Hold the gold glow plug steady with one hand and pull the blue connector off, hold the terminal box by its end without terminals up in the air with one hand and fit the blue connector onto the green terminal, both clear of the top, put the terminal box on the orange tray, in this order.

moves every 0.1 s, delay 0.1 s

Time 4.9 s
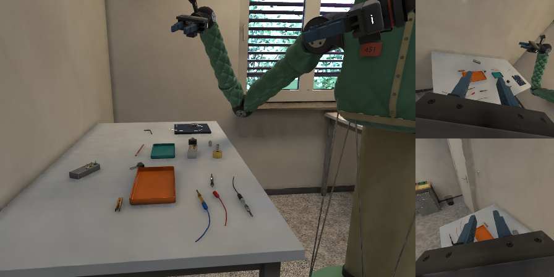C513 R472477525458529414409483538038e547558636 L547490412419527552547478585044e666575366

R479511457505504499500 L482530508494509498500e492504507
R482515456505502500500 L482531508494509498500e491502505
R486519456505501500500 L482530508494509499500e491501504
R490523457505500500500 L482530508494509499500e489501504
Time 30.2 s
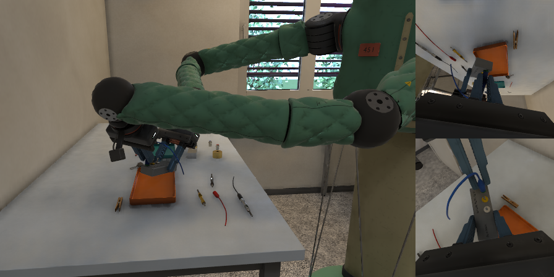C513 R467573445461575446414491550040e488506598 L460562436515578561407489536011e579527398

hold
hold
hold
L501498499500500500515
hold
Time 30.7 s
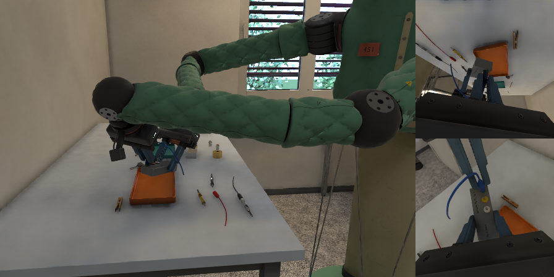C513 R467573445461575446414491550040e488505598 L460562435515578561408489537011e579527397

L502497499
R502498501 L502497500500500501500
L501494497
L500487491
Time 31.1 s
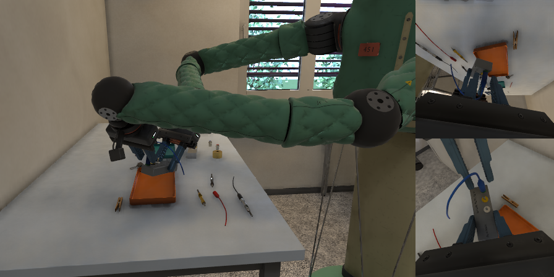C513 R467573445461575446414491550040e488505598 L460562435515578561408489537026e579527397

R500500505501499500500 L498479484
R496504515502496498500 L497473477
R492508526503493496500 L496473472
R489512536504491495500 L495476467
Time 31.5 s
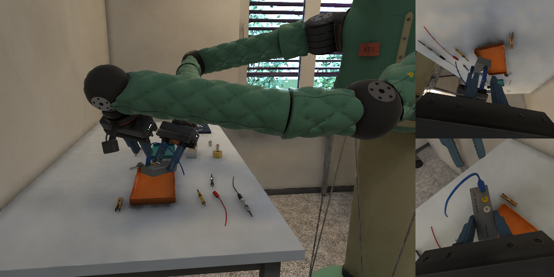C513 R466574448464576447412492548040e489504601 L458555428515578561408489537026e578521396

R487514540505490495500 L495482469
R487517540505490495500e507488518 L497487475
R489519536505490495500e505490513 L500491484
R492519527504492495500 L502496493
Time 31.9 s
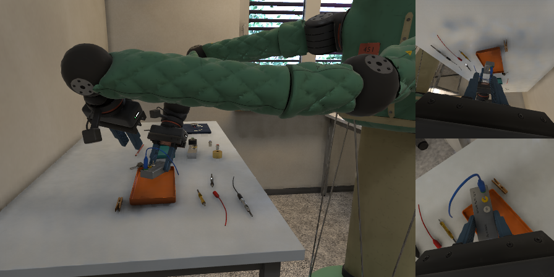C513 R461580463476582447407495535040e493498613 L455547416515578561408489537026e574510395

R495515519503494497500 L503497498
R498510512502496498500
R500505506
R501501503501500500500
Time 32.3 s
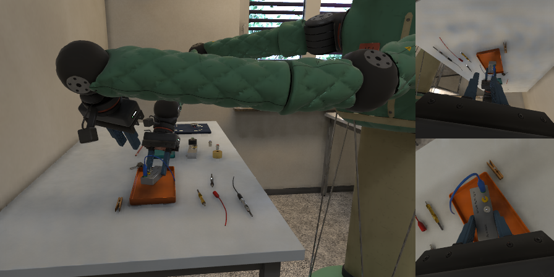C513 R457589474487586450403500524040e495496616 L455546413515578561408489537026e574509395

hold
hold
hold
R501506500 L503498501
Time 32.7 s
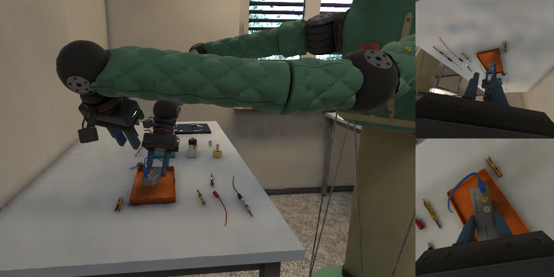C513 R457590475488586451403500524040e495496616 L455546413515578561408489537026e574509395

R501513500499500500500
R502514500
R502511500
R502507500
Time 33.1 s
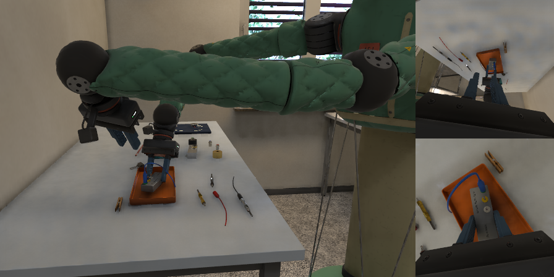C513 R457595475488586450403500524040e495498615 L454547413515578561408489537026e574509395

R502503500
hold
hold
R501499500499500500500
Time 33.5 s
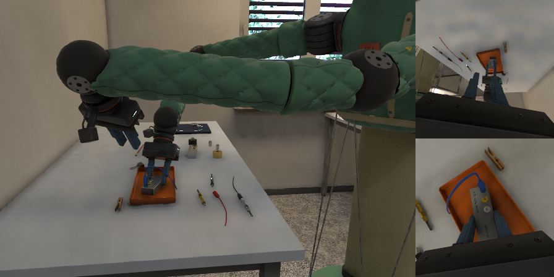C513 R457597475488586450403500524040e494499615 L455546413515578561408489537026e574509395

hold
hold
R501500500500500500517
hold
hold
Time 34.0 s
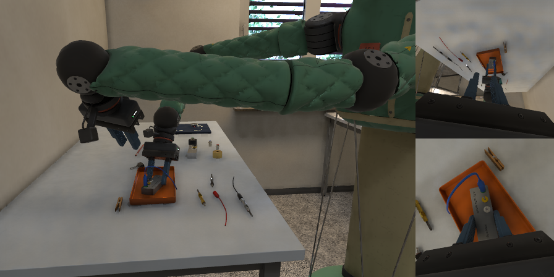C513 R457597475488586450403500524040e494499615 L455546413515578561408489537026e574509395

hold
R502496500
R503488504
R504479508
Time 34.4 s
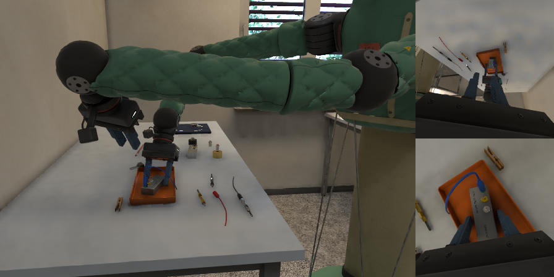C513 R457597475488586450403500524057e495499615 L454547413515578561408489537026e574509395

R505471512
R506465515
R505462516
R505464515
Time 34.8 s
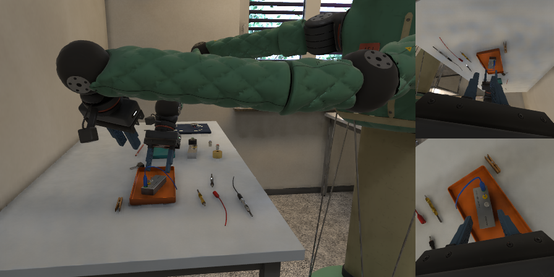C513 R459586480487585450403500524057e498494622 L455546413515578561408489537026e574509395

R505471511
R503478508
R502488504
hold
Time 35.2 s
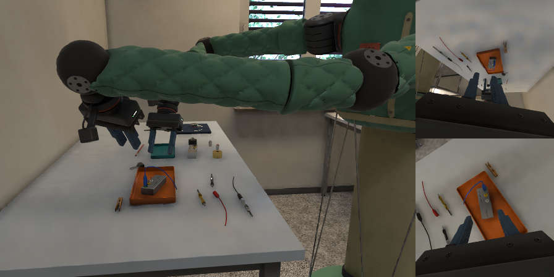C513 R460574485487585450403500524057e502489629 L455546413515578561408489537026e574508395

L503498500
hold
hold
hold
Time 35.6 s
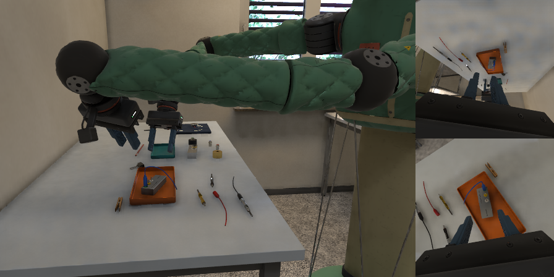C513 R460573485488586450403500524057e503488629 L454547413515578561408489537026e573508395

R502498500
L503498501
hold
hold
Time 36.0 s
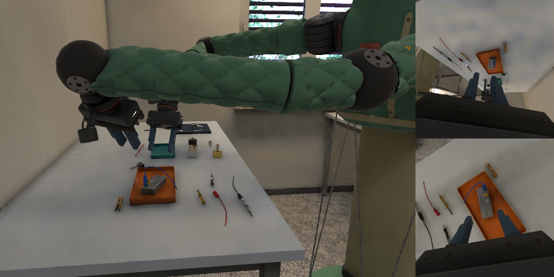C513 R460573485488586450403500524057e503488629 L454546413515578561408489537026e574508395

done
